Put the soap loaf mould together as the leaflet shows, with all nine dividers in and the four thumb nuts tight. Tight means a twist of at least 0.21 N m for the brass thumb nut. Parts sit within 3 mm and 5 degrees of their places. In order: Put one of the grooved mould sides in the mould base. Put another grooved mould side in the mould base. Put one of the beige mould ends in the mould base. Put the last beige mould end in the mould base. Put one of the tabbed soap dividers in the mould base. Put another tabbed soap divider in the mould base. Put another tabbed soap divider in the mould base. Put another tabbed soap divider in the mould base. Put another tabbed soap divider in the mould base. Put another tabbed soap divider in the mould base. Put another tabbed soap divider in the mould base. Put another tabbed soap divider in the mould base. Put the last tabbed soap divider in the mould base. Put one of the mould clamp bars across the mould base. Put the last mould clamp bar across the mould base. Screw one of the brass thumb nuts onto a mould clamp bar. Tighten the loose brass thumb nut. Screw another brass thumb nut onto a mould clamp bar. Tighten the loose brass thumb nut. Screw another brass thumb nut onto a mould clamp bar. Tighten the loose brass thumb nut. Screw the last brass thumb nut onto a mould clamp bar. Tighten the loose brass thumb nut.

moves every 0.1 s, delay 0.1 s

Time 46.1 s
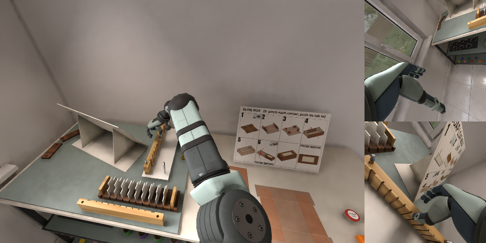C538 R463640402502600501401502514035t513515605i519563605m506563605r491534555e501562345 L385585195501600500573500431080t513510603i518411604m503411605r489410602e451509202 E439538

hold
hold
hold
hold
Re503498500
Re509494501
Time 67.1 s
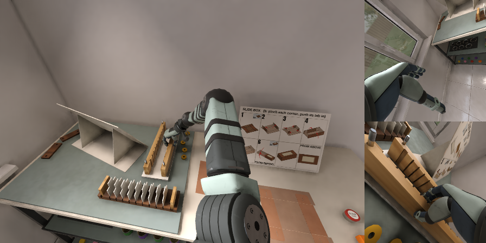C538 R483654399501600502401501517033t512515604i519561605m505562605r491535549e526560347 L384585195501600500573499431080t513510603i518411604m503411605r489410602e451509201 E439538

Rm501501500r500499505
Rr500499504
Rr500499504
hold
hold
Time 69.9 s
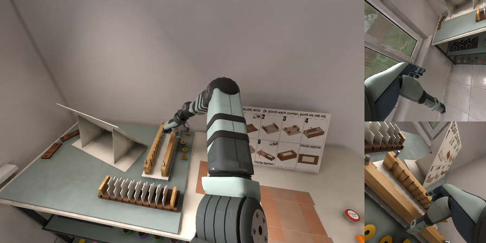C538 R483640399501600502401501517059t513490603i513587605m505537563r491534555e527550344 L384585195501600500573499431080t513510603i518411604m503411605r489410602e451509202 E439538

hold
hold
R494489492t500507501i500497501
R486481485t500511501i500493501
R474483474t500513501i500490501
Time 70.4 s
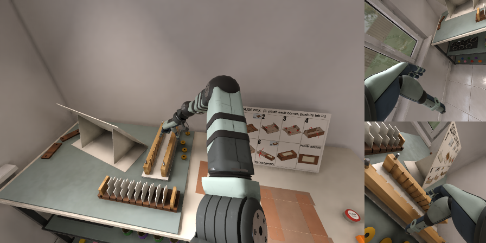C538 R480637396501600502401501517053t513495604i513585605m505537562r491534555e526546342 L384585195500600500573499431080t513510603i518411604m503411605r489410602e451509201 E439538

R465491464t500512500i500490500
R460497460499501499500t500511500i500493499e479482490
R458499460t500511500i500493499
R458500461499501499500t500511500i500492500
R458501461499501499500t500511500i500490500
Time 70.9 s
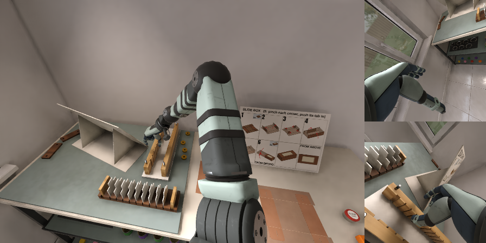C538 R460635377502600501402502518028t513513605i513571605m505537562r491534555e515536336 L384585195501600500573499431080t513510603i518411604m503411605r489410602e451509202 E439538

R457502462499501498500t500509500i500489500
R457502463500502498500t500507500i500489500
R456503464499502498500t500502499i500495499
R456505464499502498500t500499500i500499500
R456505466499502498500t500501500i500498500
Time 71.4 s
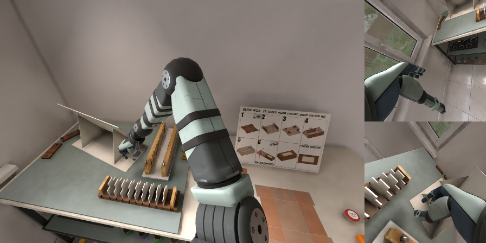C538 R434638356506600499403506522014t513521604i513559605m505537562r491534555e497534330 L385585195501600500573499431080t513510603i518411604m503411605r489410602e451509202 E439538

R456505466499502498500t500504499i500496499
R458508467499501498500t501513497i501487497m500500498r500500498
R461511469500501498500t500501500i500499500m500500501r501500500
R474516479t500503500i500498500m500499500r500500499
R487518489t499494502i499505502m500500501r500500501
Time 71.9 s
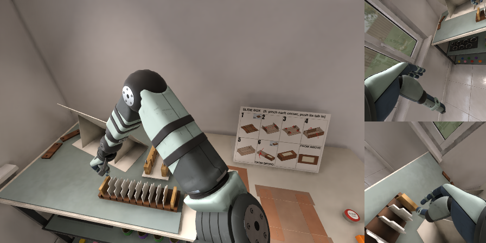C538 R416643342510600498403510523005t513527604i513553604m505536562r492534555e479539322 L385586195501600500573500431080t513510603i518411604m503411605r489410602e452509202 E439538

R498513497
hold
R501499500500500500500t500498500
hold
hold
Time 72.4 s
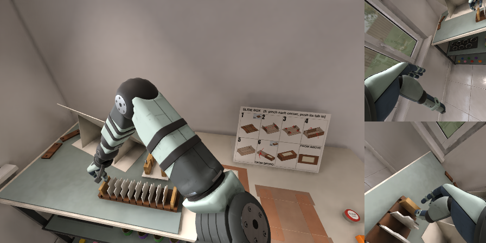C538 R415646341510600498403510524011t512523605i513556606m505537562r492534555e477541321 L385585195501600500573500431080t513510603i518411604m503411605r489410602e452509202 E439538

hold
hold
hold
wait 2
R502499500
R502500501
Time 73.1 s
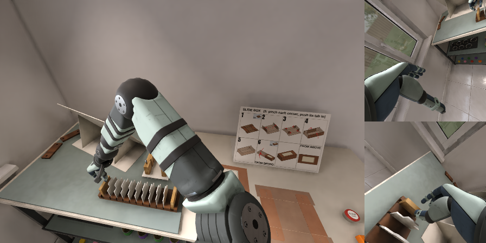C538 R416646341510600498403510524011t512522604i513556606m505537562r492534555e477541322 L385585195501600500573500431080t513510603i518411604m503411605r489410602e452509202 E439538

hold
hold
hold
R500505499
R500512498
R500515498501501499500
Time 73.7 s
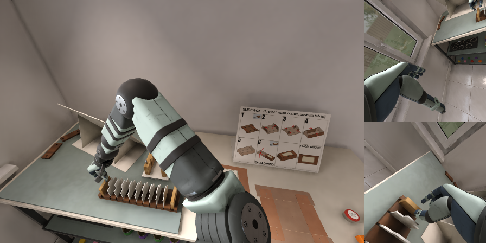C538 R415648342510600498403510524011t512522604i513556606m505537562r492534555e476543322 L385585195501600500573500431080t513510603i518411604m503411605r489410602e452509202 E439538

R500514499
R501510500500500500500
R501505500
hold
hold
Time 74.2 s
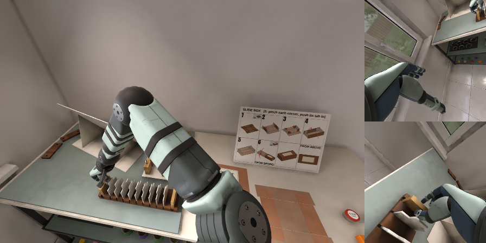C538 R415654341510599498404511524011t512522604i513556606m505537562r492534555e474547323 L385585195501600500573499431080t513510603i518411604m503411605r489410602e452509202 E439538

R501499499
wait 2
Rt500504500i500495500
Rt500505500i500494500
Rt500505500i500494500
Rt500505500i501493500
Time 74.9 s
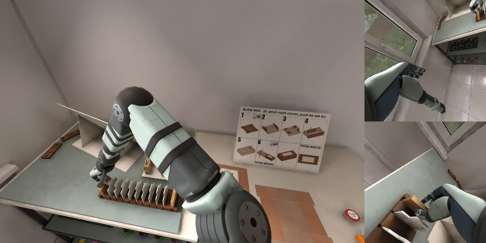C538 R415654341510599498404511524005t513526604i513551606m505537562r492534555e474547323 L385585195501600500573500431080t513510603i518411604m503411605r489410602e452509202 E439538

Rt500504500i501493500
Rt500502500i500496499
Rt501506498i501493497m500500499r500500499
Rt501511496i502489495m500500497r500500497
Ri502492496
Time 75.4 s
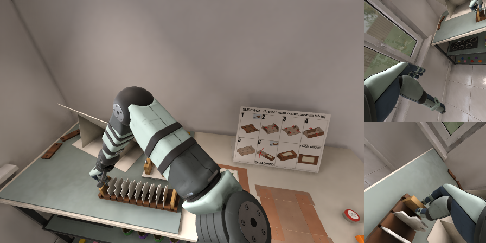C538 R415654341510599498404510524003t512526605i513547606m505537561r492534554e474547323 L385585195501600500573500431080t513510603i518411604m503411605r489410602e452509202 E439538

Rt501512496m500500497
Rm500500497r500500498
Rt501509497i501490496r500500498
hold
R501492500m500500497r500500498
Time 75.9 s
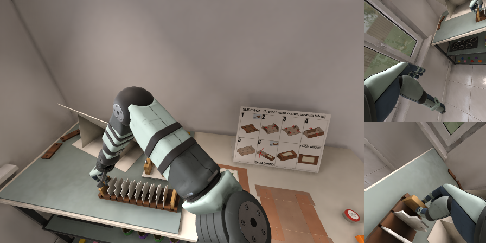C538 R415654341510599498404511524001t513528604i514548606m505537557r492534551e474547323 L385585195501600500573500431080t513510603i518411604m503411605r489410602e452509202 E439538

R501478500
R502467500500503500500
R504464501500508500500m500500498r500501498
R506468502501513500500
R507472503501516500500
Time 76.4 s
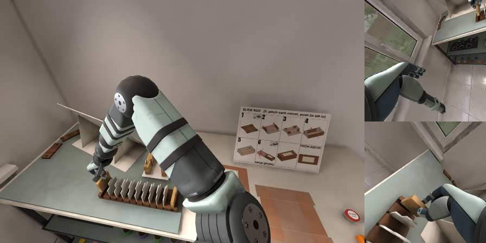C538 R416641342510599497406510531002t513528604i513548605m505537554r492535549e479536319 L385585195501600500573500431080t513510603i518411604m503411605r489410602e452509202 E439538

R508475504501519499500m500501499r500501499
R509477505500520499500
R511478505500519499500
R514480507501519499500
R516481508501519499500
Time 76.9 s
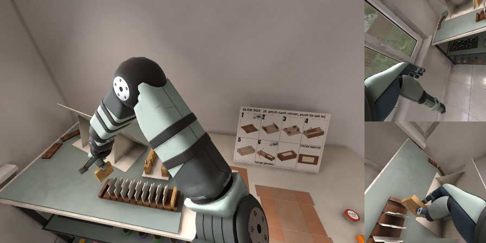C538 R422627345509599495424510564002t513528604i513548605m505538553r492536547e483527312 L385585195501600500573499431080t513510603i518411604m503411605r489410602e452509202 E439538

R518483508501520499500
R521485510501520499500
R526487512501519499500
R530491514500519499500
R532495515500520499500
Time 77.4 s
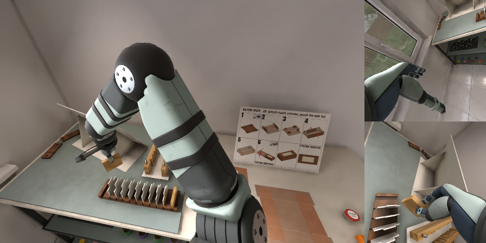C538 R432621350508599493449510585002t513528604i513548605m505538553r492536547e488521309 L385586195501600500573499431080t513510603i518411604m503411605r489410602e452509202 E439538

R532499515500520499500
R532502515501519499500e507500507
R532505515501519499500
R533506515501519499500
R533507515500519499500
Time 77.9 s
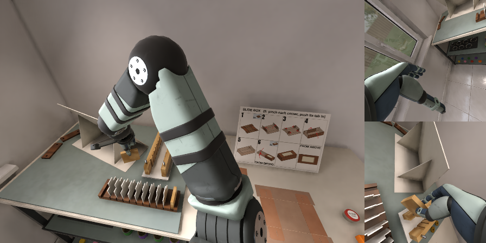C538 R450622359506599491486510598002t513528604i513548605m505538553r492536547e492521312 L385585195501600500573499431080t513510603i518411604m503411605r489410602e451509202 E439538

R532506514500520499500
R532507514500520499500
R531509513500519499500
R526512511500515499500
R518515508501509499500
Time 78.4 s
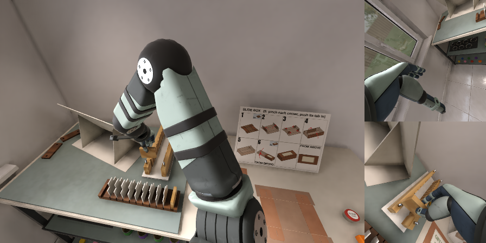C538 R465626366504599489517510598002t513528604i513548605m505538553r492536547e493524317 L385585195501600500573500431080t513510603i518411604m503411605r489410602e451509202 E439538

R510516504501504500500
R505514501
R502509499500501500500
R501503499
hold
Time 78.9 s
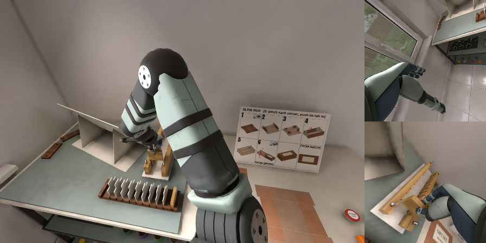C538 R468633368503599489523510597002t513528604i513548605m505538553r492536547e491527320 L385585195501600500573499431080t513510603i518411604m503411605r489410602e451509202 E439538

hold
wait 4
R501503500501499499500
R501505500
R500505500501499499500
R500503500
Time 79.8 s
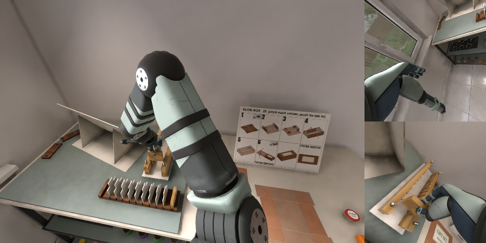C538 R468634368505599490522509597002t513528604i513548605m505538553r492536547e490529320 L385585195501600500573500431080t513510603i518411604m503411605r489410602e451509202 E439538

R501502499
hold
hold
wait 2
R501499499501500500500
R501500499
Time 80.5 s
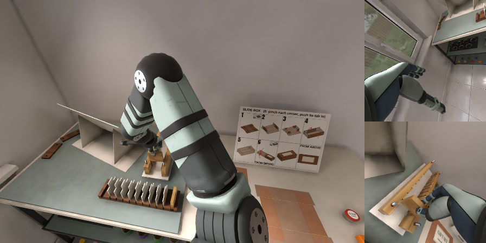C538 R468635368505599491522508597002t513528604i513548605m505538553r492536547e489529320 L385585195501600500573500431080t513510603i518411604m503411605r489410602e451509202 E439538

R501501499501501499500
R501502499
R500502499500500500500
R500502500
R500502500
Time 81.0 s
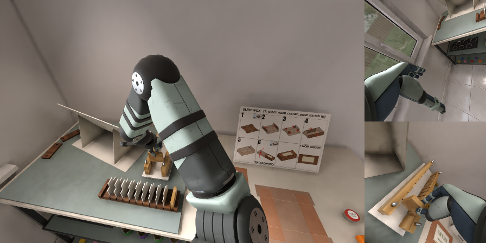C538 R468637368506599492523507597002t513528604i513548605m505538553r492536547e488530321 L385585195501600500573499431080t513510603i518411604m503411605r489410602e452509202 E439538

R500502499
R500503499
R501503499
R501502499
hold
